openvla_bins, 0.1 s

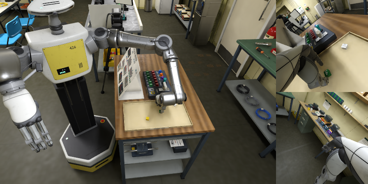R -314 124 547, -3 72 69, 57 58 -58, 104, tips 9 -10 133, 25 112 135, 7 113 135, -11 113 131. L 157 110 1136, -3 72 69, 10 69 -72, 25, tips 14 -22 134, 16 -79 136, 7 -47 80, -11 -44 71. Base. Camera 899, 3 -72 -69

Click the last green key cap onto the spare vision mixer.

128 128 128 128 128 128 255 128 128 128 128 128 128 128 128 128 128 128 128 128 131 130 128 128 128 49 128 126 128 128 130 128 128 128 128 128 128 128 128 128 128
